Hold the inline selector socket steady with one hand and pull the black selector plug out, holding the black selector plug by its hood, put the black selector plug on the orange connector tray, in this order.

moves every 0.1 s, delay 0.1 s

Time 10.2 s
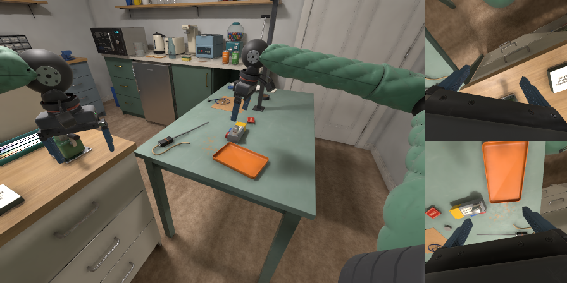C534 R531580408486599507452499412110e652546352 L418581346500600500409500458110e334505254

hold
R499498499500500499500
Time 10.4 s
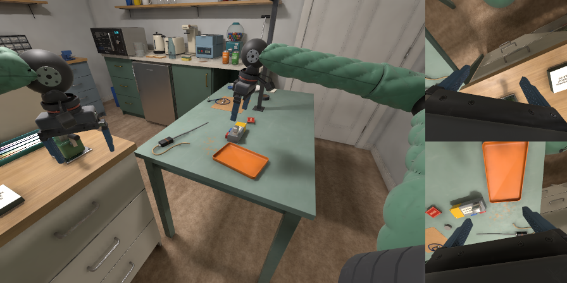C534 R531580408486599507452499412110e652545352 L418582346500600500409500458110e334505254

hold
hold
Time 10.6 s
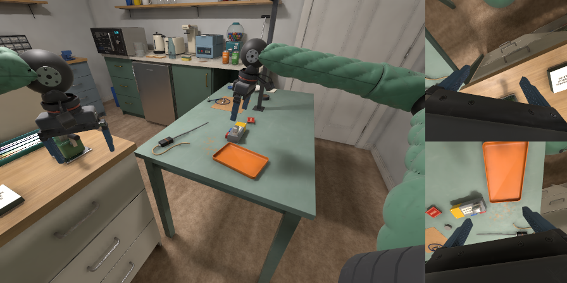C534 R531580409487599507452500412110e651545352 L418582346500600500409500458110e334505254

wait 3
R500498498
R499497497
hold
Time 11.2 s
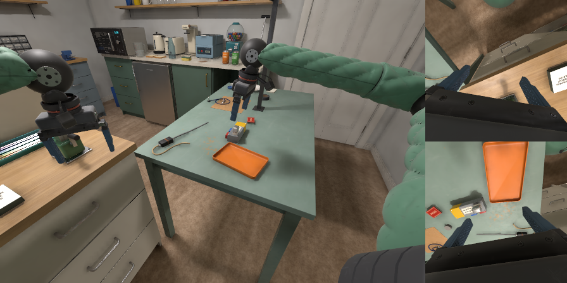C534 R531580408487599507452500412110e651545352 L418582346500600500409500458110e334505254

hold
R500498499
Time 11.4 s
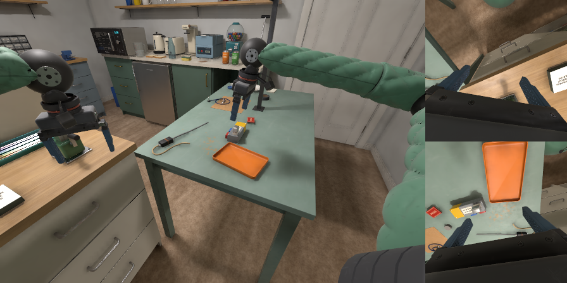C534 R531579408487599507452500412110e651545352 L418582346500600500409500458110e334505254

hold
R497499500501498500497 L501499501500498500497
R491500503501496501500 L502500507499494499500
R484502506501493502492 L504502514498489499492
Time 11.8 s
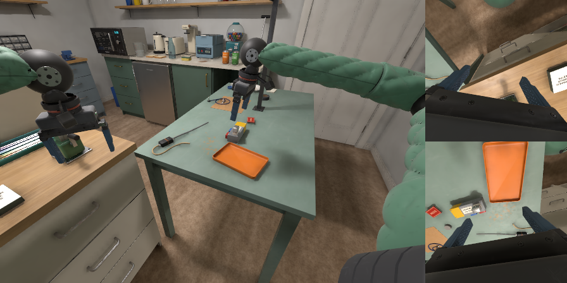C534 R531579408487599507453500412110e651545353 L418582347500600500410500457110e335505254

R477504509501490502500 L505504519498485498500
R474504510501488503495 L507504522498483498495
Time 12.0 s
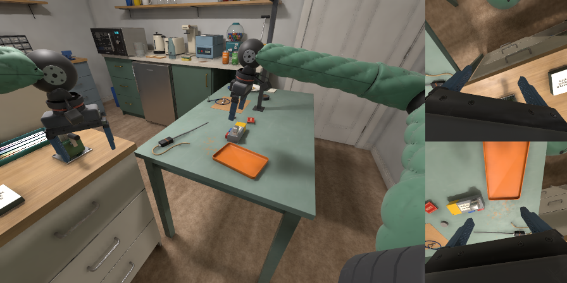C534 R527580410485599507457500410102e649545355 L419582350501600498414500450102e336505258

R471504510501487503500 L507504524497481498500e514500527
R473504510501488503495 L507504523497482498495e515500526
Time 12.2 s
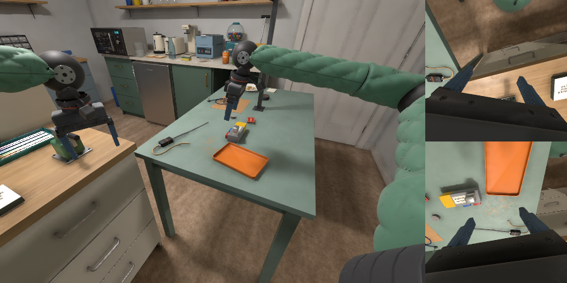C534 R522582412483598506466500406097e645545358 L421583355503600496421500439097e338505262

R473504510501488503500e477498517 L507503523498482497500e513503524
R473504510501488503495e477498517 L507504523499482497495e512505524
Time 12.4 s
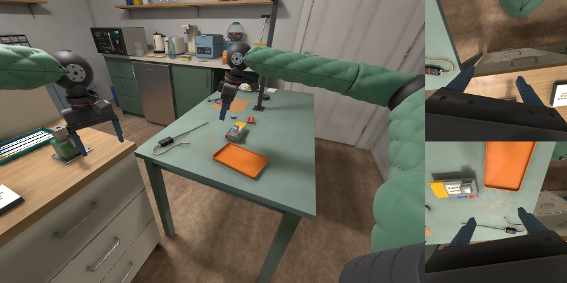C534 R514583415480598504477499403092e639544362 L423585361506600494432499426092e343504268

R473503510501488503500e476500517 L508504524499482497500e512505524
R473505510501488503495 L507504524499481497495e512507524
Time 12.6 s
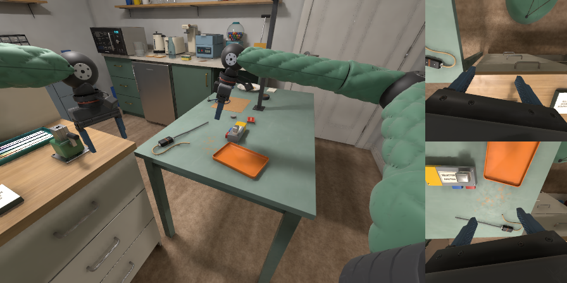C534 R509584418478597503486499401087e635543366 L424586366508599494443500418087e345504272

R472505510501487503500 L508504525499481496500e512507523
R473504510501488503495 L507503524499482496495
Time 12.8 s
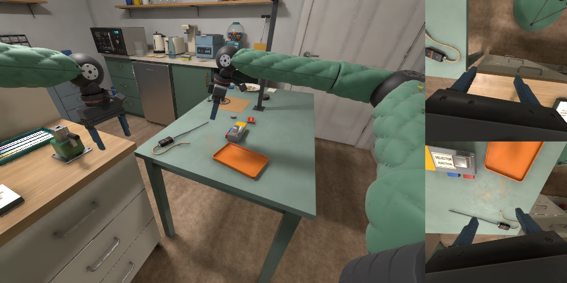C534 R504585420476597501493500400082e632543367 L426587371511599494453500412082e346504274

R472504510500488504500 L508504524499482496500
R474504510500488504495 L507504524500482497495
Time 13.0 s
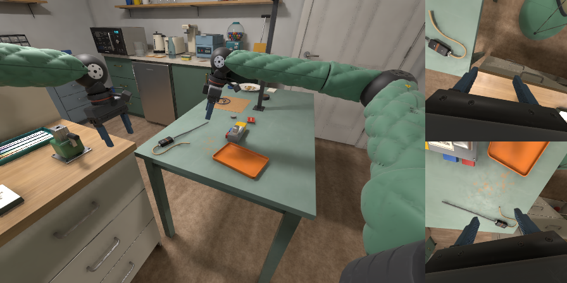C534 R498587422474596499503500400077e628544370 L428588376515599494465500406077e348505278

R473505509500488503500 L508504525500481497500
R472504509500487503495 L508504525500481496495e513507520
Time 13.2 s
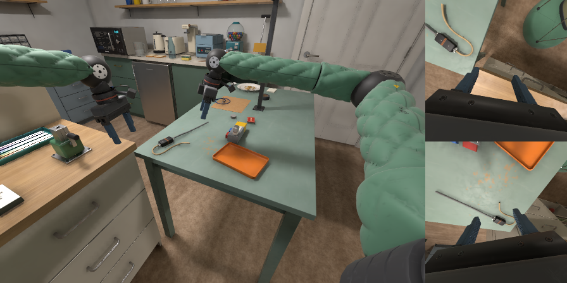C534 R493588425471596496511499401072e623545373 L429589382518598496478500402072e351506281

R473505509500487503500 L507506524500482496500
R474506509500488503494e470505514 L507506524501482496494
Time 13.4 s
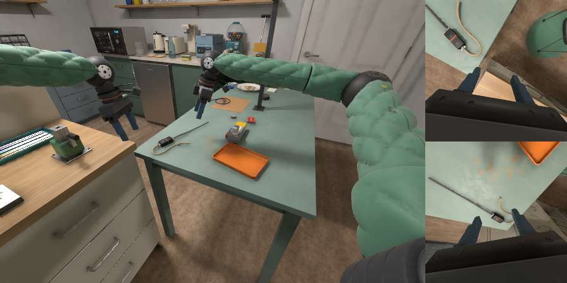C534 R487589427470595493521500402067e617546376 L431590388521598498493499400067e353506284

R473506508500488503500 L508507524501481496500
R473508507499488503495 L508509523501481496495
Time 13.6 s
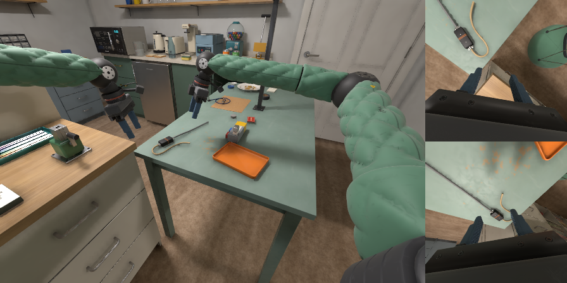C535 R481591429468594490530500405061e612547378 L433592393524597501506499400061e355507287

R474510506499488503500 L507510523502481497500
R475512505499488503500 L508511523502482497500e514507519
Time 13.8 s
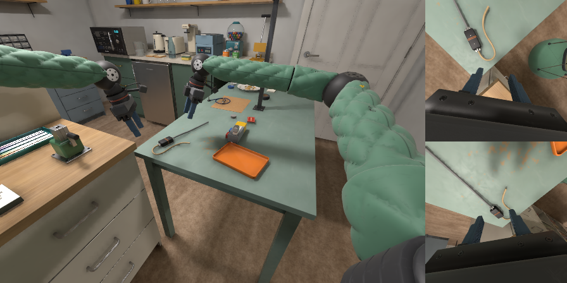C534 R476593431468594486539500408056e606548381 L435594398526596505520499402056e357508290

R475513504499488503500 L508512522502482496500e514507519
R476515502499488502500 L508514521502481496500e513509518
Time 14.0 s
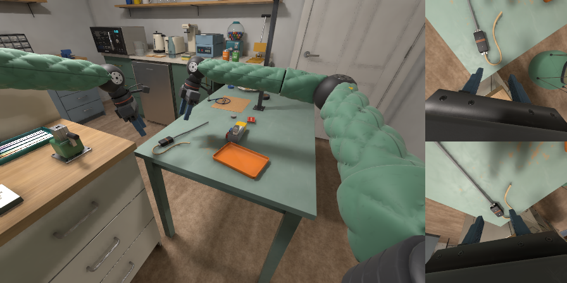C535 R470596432467593482547500412056e601550383 L437597403527596509533500406056e360508292

R478517499499488502500 L507516518502481497500
R480518497499488503500 L507517516503482497500
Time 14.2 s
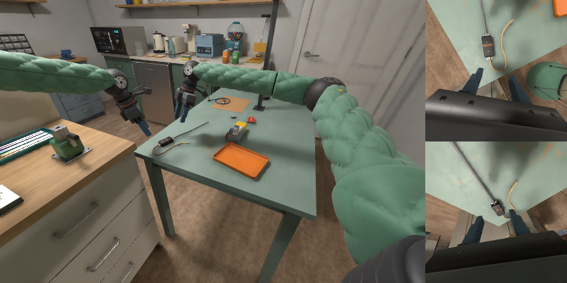C535 R465600433467592478555500417056e595553385 L438600408528595514546499411056e362509295

R485518496499489502500 L507517513503484498500
R489517494499490502500 L506514509502486498500
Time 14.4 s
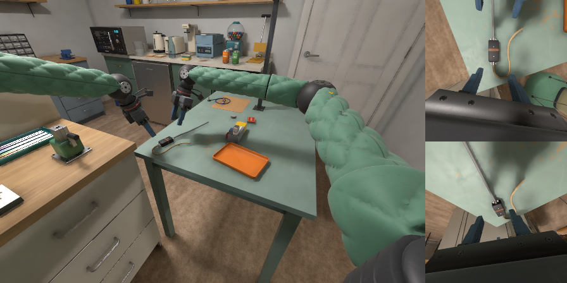C535 R461604433468591474563500422056e590556386 L440604412528594519558500419056e365509297

R492513494499493501500e482510504 L504511506502489498500
R495509494499495501500 L502507503502493499500
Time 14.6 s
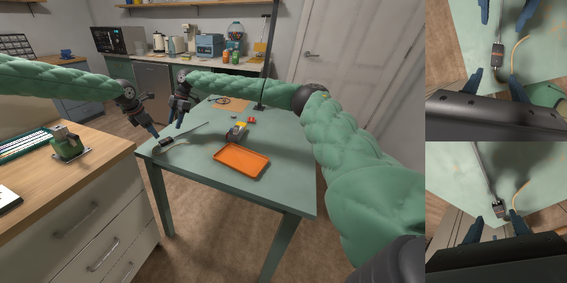C535 R459608432469590471568500427056e587559387 L441608414527593523566500425056e367508299

L500503500501497500500
L500499499
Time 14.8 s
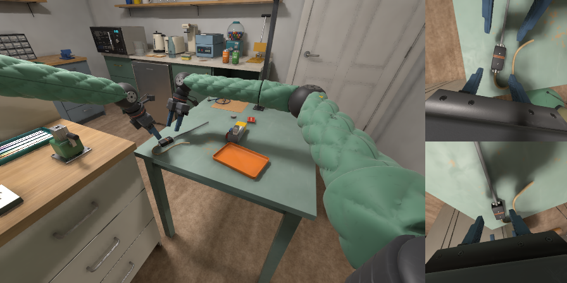C535 R457611431469590469571500430056e586559387 L442610415526593526571500429056e368508300

hold
hold
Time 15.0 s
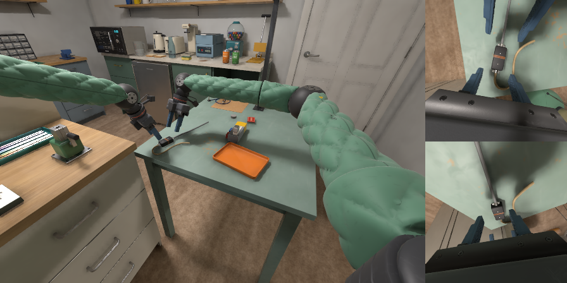C535 R457611431469590468572500430056e586560387 L442611416526593527571500430056e368508300

R499499499
hold
L500497498
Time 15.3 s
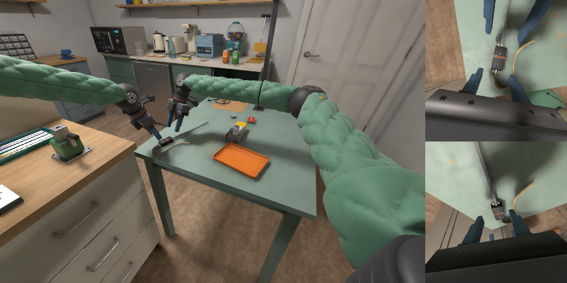C535 R457611431469590468572500430056e586560388 L442611416526593527571500430056e368508300

hold
R499498499
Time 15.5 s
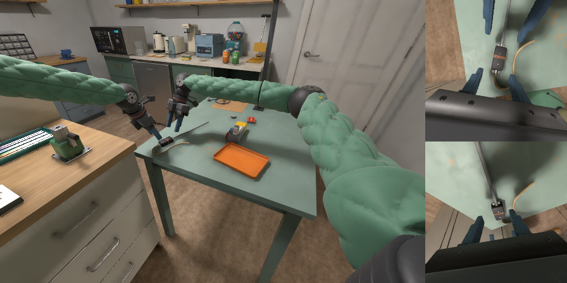C535 R457611431469590468572500430056e586560387 L442610415526593527571500430056e368507300

hold
hold
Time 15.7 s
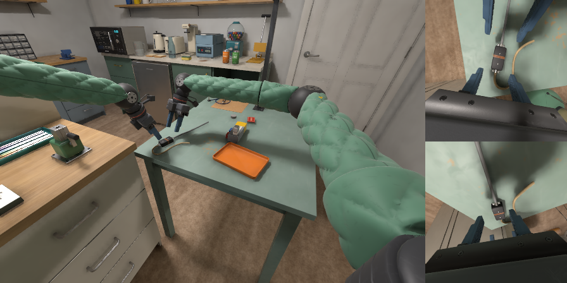C535 R457611431469590468572500430056e586560388 L442610415526593527571500430056e368507300

R497510494500500500492 L503511501500499500492e506513512
R493521489 L506523504e510519518
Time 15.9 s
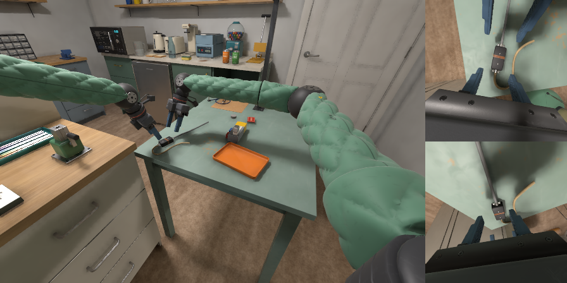C535 R457611431469590468572500430056e585560388 L442610415526593527571500430056e368507300

R492525488 L507527505e510523519
R492521490 L506523505e507522516
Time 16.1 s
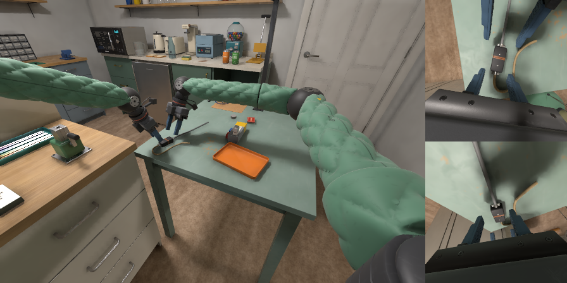C534 R456616429469590468572500430050e585562388 L444615417526593527572500430048e370509303

R494515491 L505516503
R496509493501500500500 L504509502
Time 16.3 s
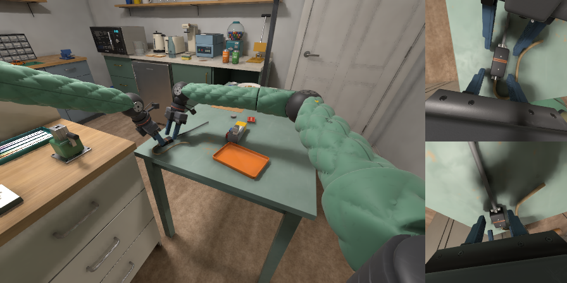C535 R454621427469590468572500430048e584564388 L445621418526593526572500430048e372512305

R498504496 L502504500501499500500
hold
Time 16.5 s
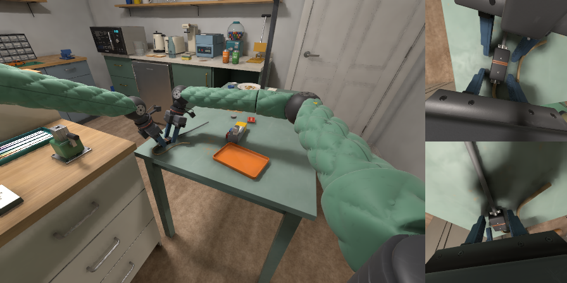C535 R453624426469590469572500430048e584565388 L446624419526593527572500430048e373514306

L499498499
R499498499500500500460 L499498499500500500460
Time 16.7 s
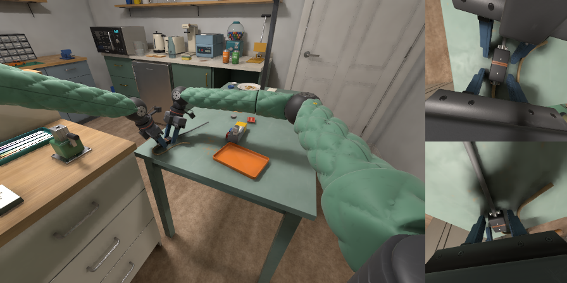C535 R453624426469590469572500430048e584565388 L446624419526593527572500431048e373513306

R499498499500500500460 L499499499500500500460
R500498499500499499460 L499499499500500500460
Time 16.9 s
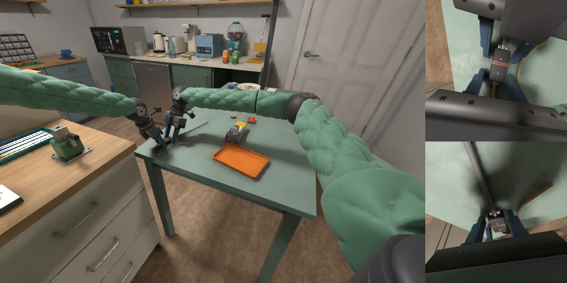C535 R453624426469590469572500430048e584565388 L446624419526593527572500431048e373514307

R500498499500500499460 L499498499500500500468
R500498499500500500490
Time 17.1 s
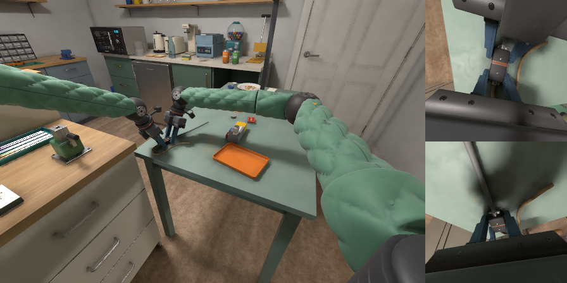C535 R453624426470590468572500430031e584565388 L446624419526593527572500431031e373514307

R500498499500500500490
R500498499500500500490
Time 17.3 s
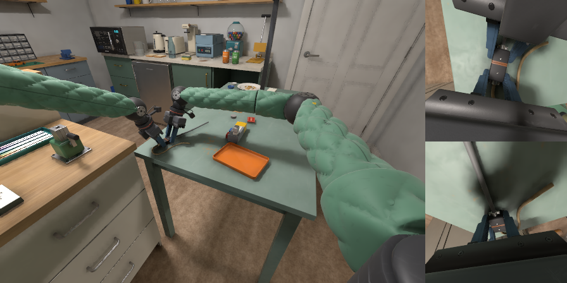C535 R453624426470590468572500430031e584565388 L446624419526593527572500431031e373514307

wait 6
R501497499
hold
hold
hold
R502498501
R504498503
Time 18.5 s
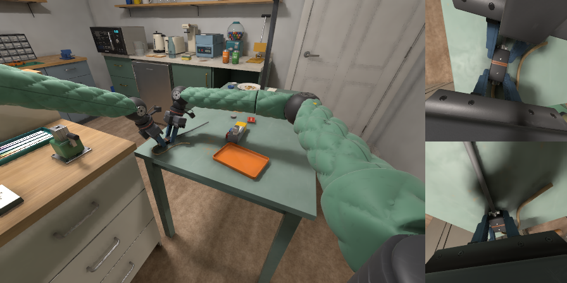C535 R453624426470590469572500430031e584565388 L446624419526593527572500431031e373514307

R507498505 L499499498
R509498507 L498499497500500500500
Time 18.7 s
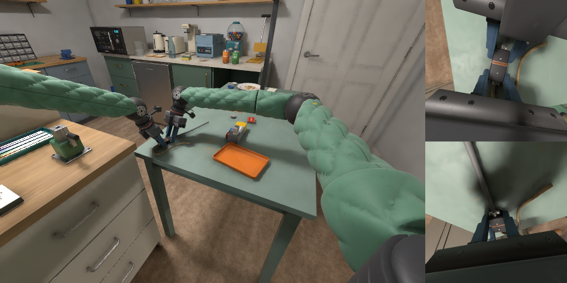C535 R453624426469590468572500430031e584566388 L446624419526593527572500431031e373514307

R510498510
R512497512
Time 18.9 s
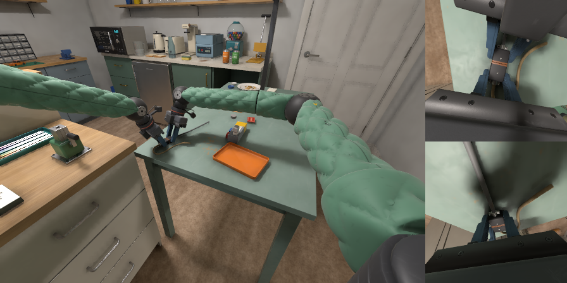C535 R454624427469589467572500431031e584566388 L447624419527592528572500431031e373514307

R513497513
R510495509
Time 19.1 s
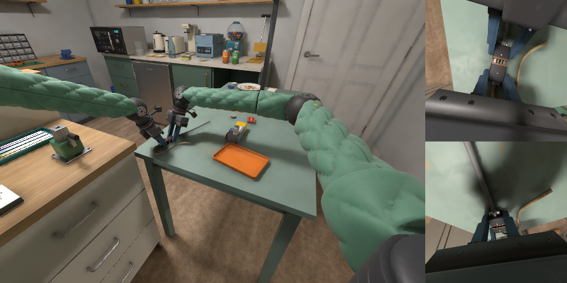C535 R456624429469590468572500430031e585566387 L446624419527592528572500431031e373514307

R507491507e495497501
R506485506
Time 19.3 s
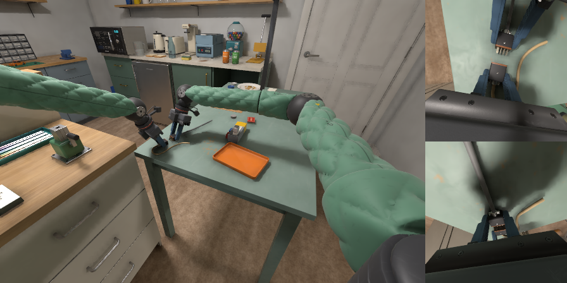C535 R459623431470590468572500430031e586566387 L446624419526593527572500431031e373514306

R504479504
R502479501
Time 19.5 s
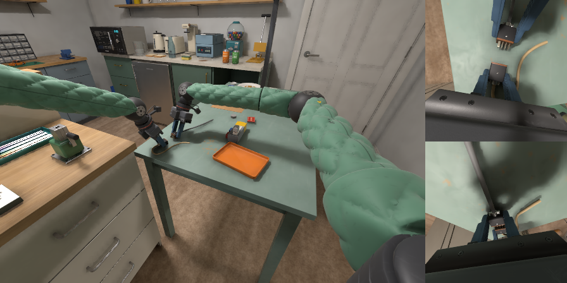C535 R460619433470590468572500430031e587563387 L446624419526593527572500431031e373514306

R501485499 L500498499
hold
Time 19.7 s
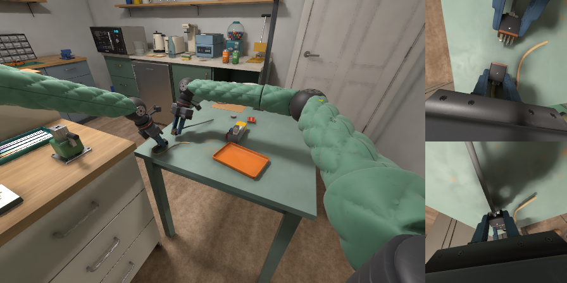C535 R461616434470590468572500430031e587562387 L446624419526593527572500431031e373514306

hold
hold
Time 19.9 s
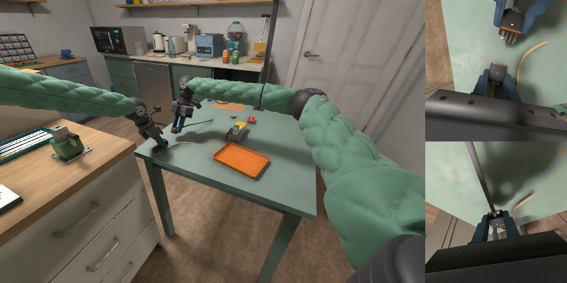C535 R461615434470590468572500430031e587561387 L446624419526593527572500431031e373514306

hold
R508497493501495500500 L500498499500500500517
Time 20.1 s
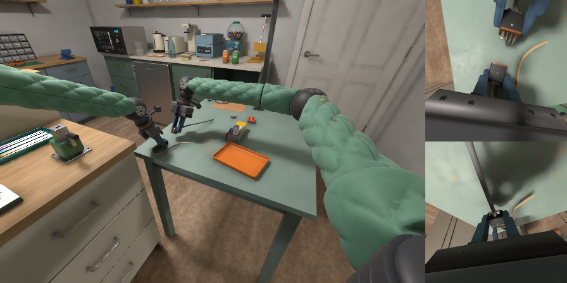C535 R461615434470590468572500430031e587562387 L446624419526593527572500431031e373514306

R518495487501490500500
R528494481500486500500e514500497
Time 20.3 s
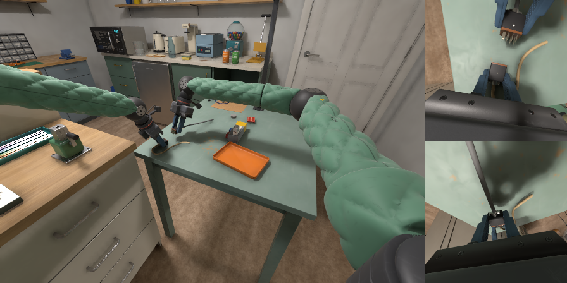C535 R462615433471590468574500432031e589562387 L446624419526593527572500431031e373514306

R533493477499483500500 L499497498
R534493476499481500500 L497489496
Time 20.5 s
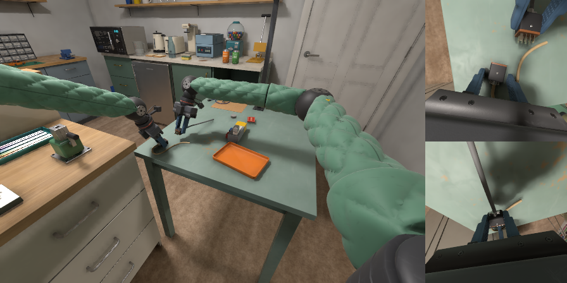C535 R468614429474590465580500440031e593561386 L446624419526593527572500431048e373514306

R535494476500481499500 L494480493e496498497
R535495477500481499500 L492469490e494491492
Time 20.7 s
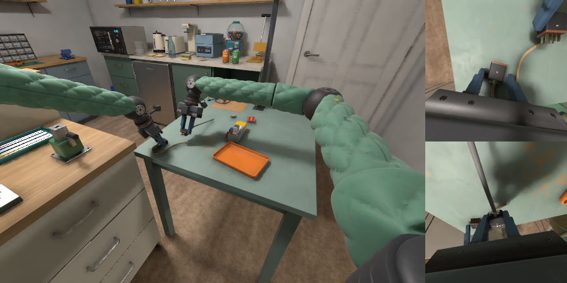C535 R475612424479590462588501452031e599561384 L445622418526593527572500431048e372513305

R535495476500481500500 L491461488e491489488
R535496476499481500500 L489457488e490489486
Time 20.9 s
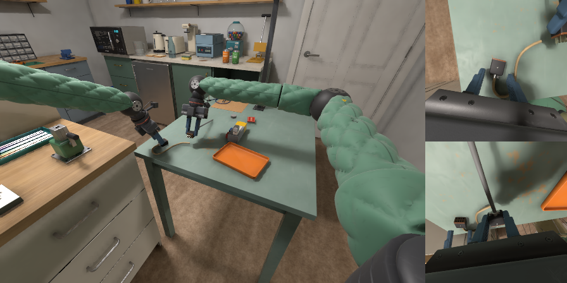C535 R483612419485590460594500465031e604560382 L444616416526593527572500431048e370509302

R536497476499481499500 L488456488
R536498477500481499500 L490462489
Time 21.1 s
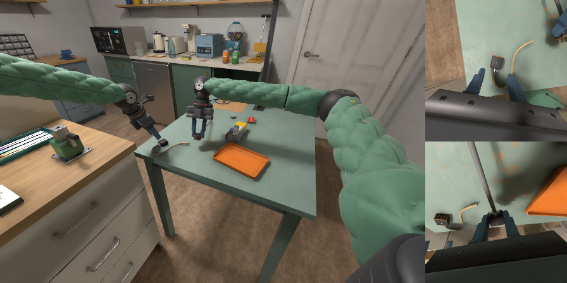C535 R491612414490590458598501478031e609561380 L441607414526593527572500431048e368505298

R537499477500481499500 L492467491
R536498478500481500500e519501492 L495475493
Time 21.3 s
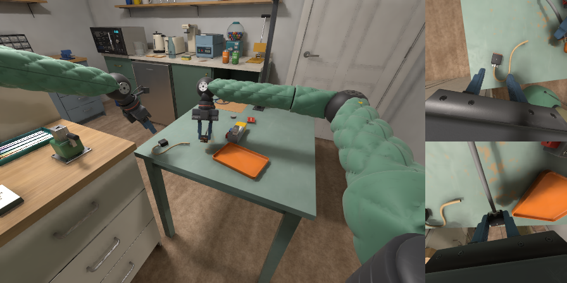C534 R498612409497590457600500492031e614561378 L439599412526593527572500431048e365501294

R536498477499480500500e518500492 L496481495
R535498477499481499500e518500490 L498490497
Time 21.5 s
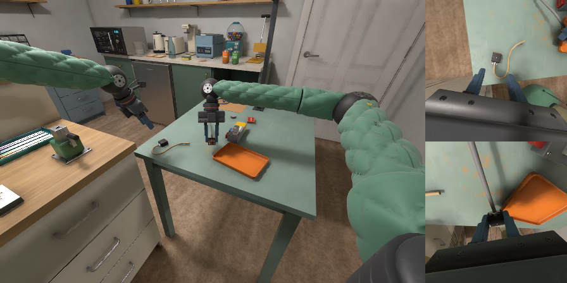C534 R506612405503590457600500506031e620561375 L438594411526593527572500431048e364499291

R536499477500481499500
R536498478500481500500
